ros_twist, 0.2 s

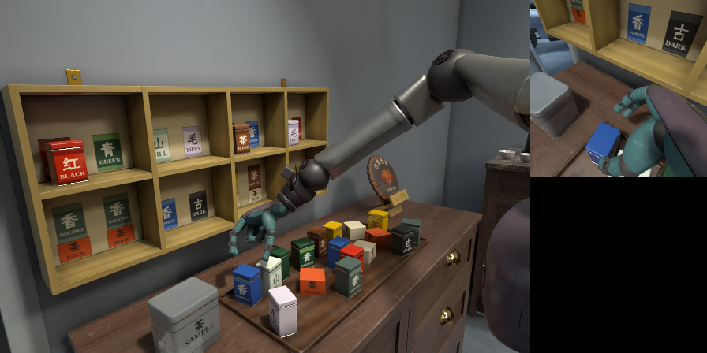R 605 41 913, -21 55 -81, 94 35 0, 65, tips 15 7 125, 24 87 125, 6 87 125, -10 40 66, -22 39 59. Base. Camera 99 472 1241, 70 -68 -22, -70 -71 -4

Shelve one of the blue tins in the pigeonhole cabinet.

twist: {linear: {x: -0.016, y: 0.024, z: -0.034}, angular: {x: 0.00, y: 0.00, z: 0.00}}
gripper: {position: 0.069}
thumb: {thumb_x: -0.001, thumb_y: -0.009, thumb_z: 0.000}
index: {index_x: 0.000, index_y: 0.009, index_z: 0.000}
middle: {middle_x: 0.000, middle_y: 0.000, middle_z: 0.000}
ring: {ring_x: 0.000, ring_y: 0.000, ring_z: 0.000}
little: {little_x: 0.000, little_y: 0.000, little_z: 0.000}
cmd_vel: {linear: {x: 0.000, y: 0.000}, angular: {z: 0.00}}
